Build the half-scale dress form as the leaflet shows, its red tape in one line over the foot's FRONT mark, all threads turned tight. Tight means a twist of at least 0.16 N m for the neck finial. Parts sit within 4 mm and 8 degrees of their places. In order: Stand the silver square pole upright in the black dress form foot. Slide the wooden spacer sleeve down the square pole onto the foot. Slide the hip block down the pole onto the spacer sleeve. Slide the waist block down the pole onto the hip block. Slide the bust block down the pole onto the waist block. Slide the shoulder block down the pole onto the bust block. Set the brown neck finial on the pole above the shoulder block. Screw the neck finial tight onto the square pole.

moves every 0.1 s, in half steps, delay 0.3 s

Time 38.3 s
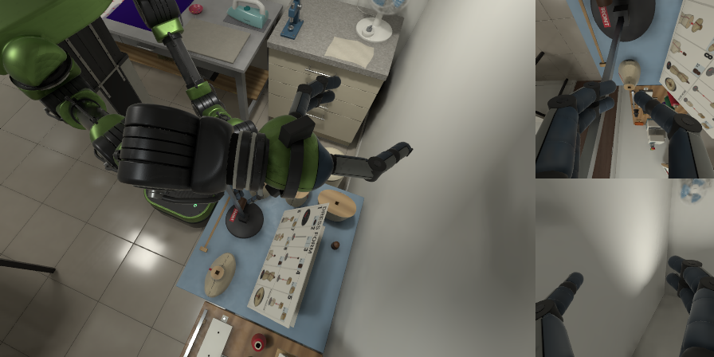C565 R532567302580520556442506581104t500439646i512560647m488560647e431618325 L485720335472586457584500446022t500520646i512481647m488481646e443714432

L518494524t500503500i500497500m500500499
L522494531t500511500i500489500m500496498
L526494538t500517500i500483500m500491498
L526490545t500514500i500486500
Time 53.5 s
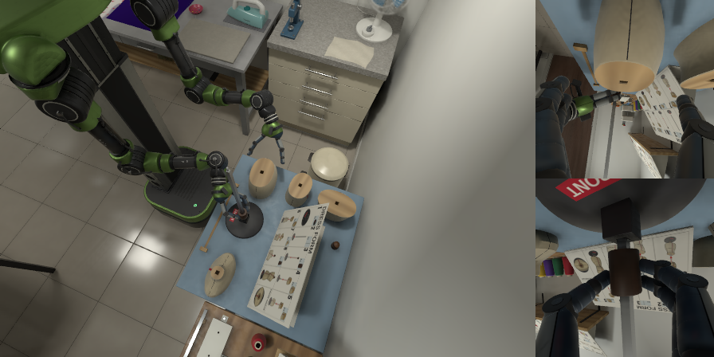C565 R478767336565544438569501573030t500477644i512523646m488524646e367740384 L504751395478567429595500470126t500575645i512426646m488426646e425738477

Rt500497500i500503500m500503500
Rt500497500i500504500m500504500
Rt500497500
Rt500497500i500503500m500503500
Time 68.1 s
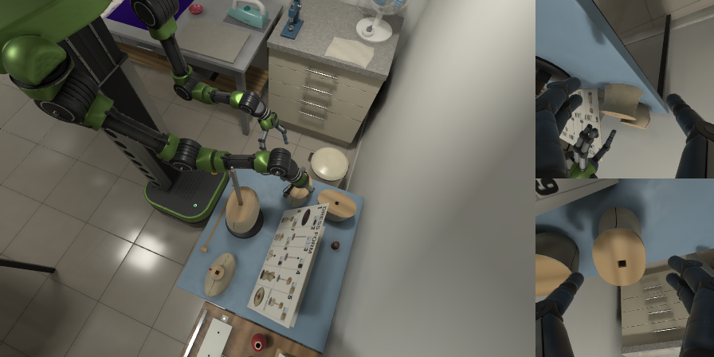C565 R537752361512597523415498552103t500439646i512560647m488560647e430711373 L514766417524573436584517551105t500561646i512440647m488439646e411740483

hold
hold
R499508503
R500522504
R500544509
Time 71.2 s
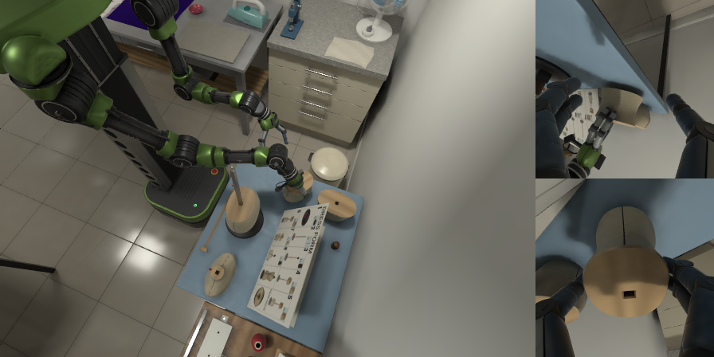C565 R536765366524596515445500584080t500452645i512548646m488551646e427715379 L514765417524573436584517551105t500561646i512440647m488439646e411740483

R471496518500572500500
R473502517500568500500
R476510514498558501500
R481518511498544501500
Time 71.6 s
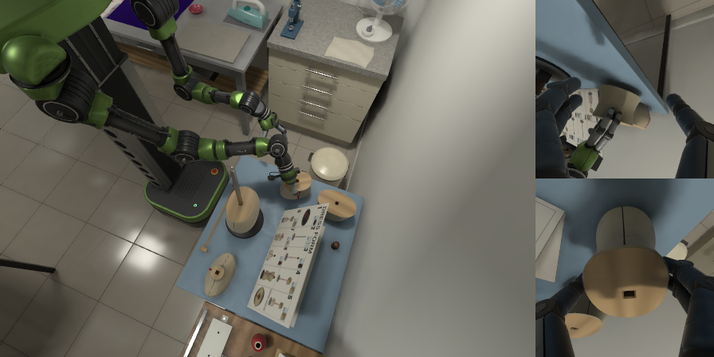C565 R533765369528596504485500599080t500452645i512548646m488551646e428714384 L514765417524573436584517551105t500561646i512440647m488439646e411740483

R487524505500526500500
R490526503500514500500t500514499i500488500m500487500
R497518502t500499500i500500501m500500501
R498510501t500499500i500502500m500502500
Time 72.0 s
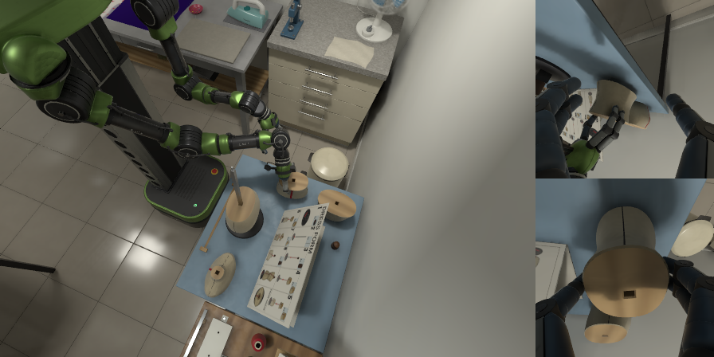C565 R529766371528596493520501598080t500452645i512548646m488551646e430712388 L514765417524573436584517551105t500561646i512440647m488439646e411740483

R498502501t500498500i500503500m500503500
Rt500497500i500504500m500503500
Rt500494500i500505500m500505500
Rt500494500i500503500m500502500
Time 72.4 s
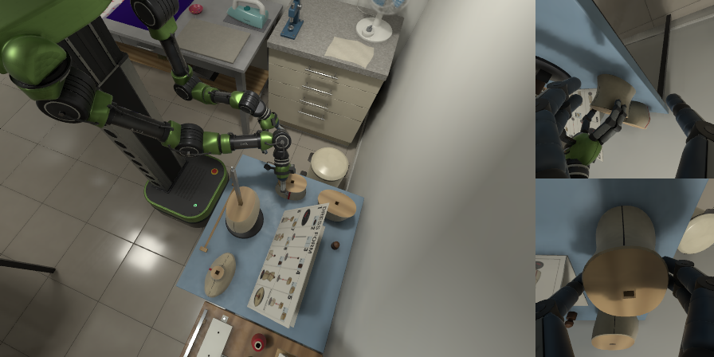C565 R528770371527596492526501597084t500450645i512549647m488552647e431710388 L514765417524573436584517551105t500561646i512440647m488439646e411740483

Rt500497501m500499500
Rm500498500
hold
hold
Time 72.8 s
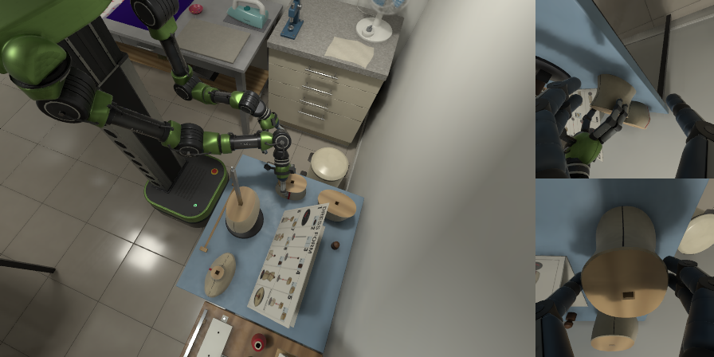C565 R528770372527596492526501597093t500445645i512554647m488556647e431710388 L514766417524573436584517551105t500561646i512440647m488439646e411740483

hold
R496486500t500495500i500506500m500505500
R491470500
R486444503
R483420503t500496500i500504500m500504500
R488398495502500499500t500489500i500511500m500512500
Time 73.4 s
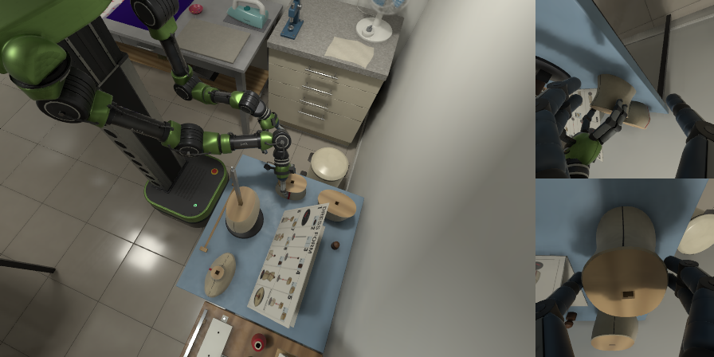C565 R528770372527596492526501597097t500442646i512556647m488557647e431711388 L514766417524573436584517551105t500561646i512440647m488439646e411740483

R496386484503500498500t500489500i500511500 L498498497500498500500
R512378464504500495500t500491500i500509500m500509500 L501496486502494499500
R526372449503500494500 L506490467503490498500
R536368434504500491500 L511482434507480496500
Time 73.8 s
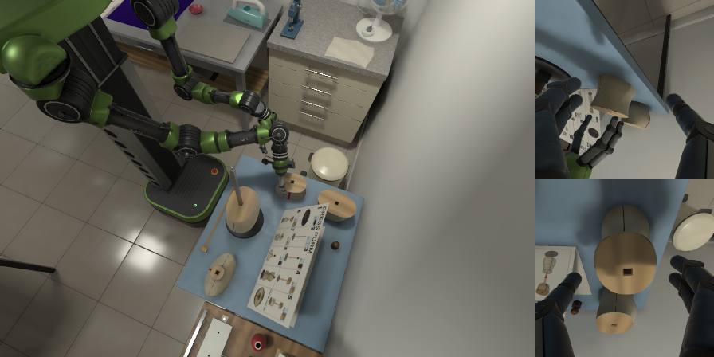C565 R526756372528596492526500597116t500433646i512566647m488566647e429713388 L514765417524573436584517551105t500561646i512440647m488439646e411740483

R540364429505502488500 L517474403511470496500
R537362424504502486500 L518470377513460495500
R533362424504502486500 L518464366514454492500
R526360423503500485500 L515462363515452489500
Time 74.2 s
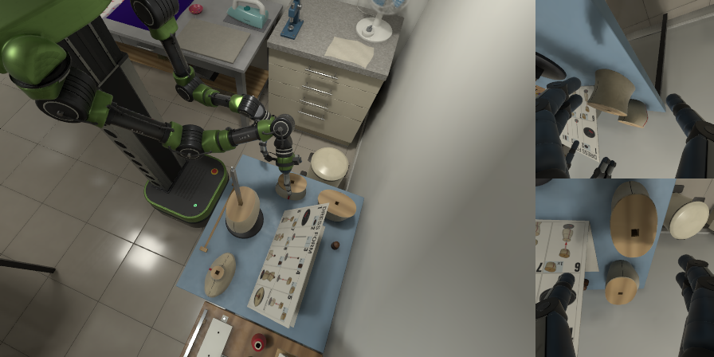C565 R531735363531595494526497597126t500427646i512572647m488572647e434708385 L516764410530574440580515558105t500561646i512440647m488439646e413740481

R520358425504502482500 L511462372515454489500
R513358426503502480500 L505468399511464491500
R509358426501502481500 L502476430508474493500
R504358429500504479500 L500486463504486495500
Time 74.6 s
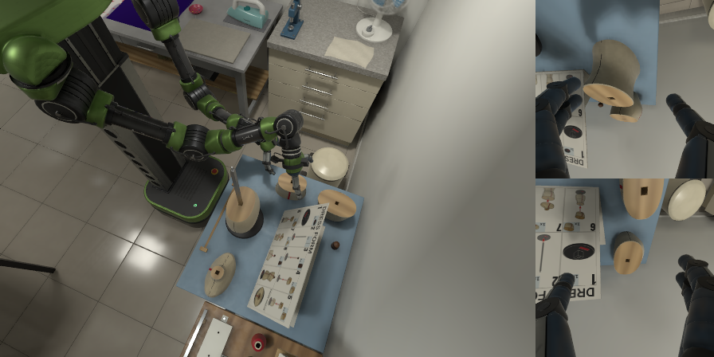C565 R537712350539592496526493596126t500427646i512572647m488572647e441698378 L519759389547577456563506577105t500561646i512440647m488439646e425736466

R497356430500504479500
R488356431499506478500
R481356430499508478500
R473360428496512477500 L498500501
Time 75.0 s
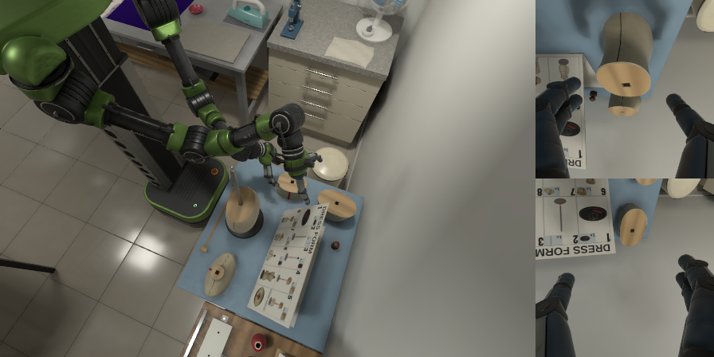C565 R539688338549587496527489596126t500427646i512572647m488572647e446688370 L520755377556576467551500586105t500561646i512440647m488439646e431730450

R467364425496514477500
R457376416495516475500
R451386408497518474500 L498498501
R443408394496520472500
